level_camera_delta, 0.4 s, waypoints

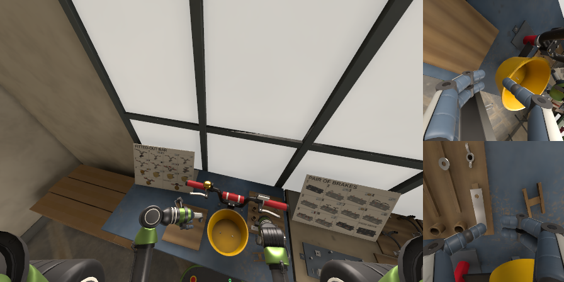R 252 868 202, 0 100 0, -26 1 -97, 22, tips 0 -20 130, 12 19 131, -12 19 131. L -78 741 217, 38 92 9, 90 -39 22, 30, tips 0 24 145, 12 -23 147, -12 -23 147. Base. Camera 1703, 0 69 72, 100 0 0

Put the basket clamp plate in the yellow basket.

R506527526500500500501t500500500i500501500m500501500 L500500499500500500499t500500500i500501499m500500500
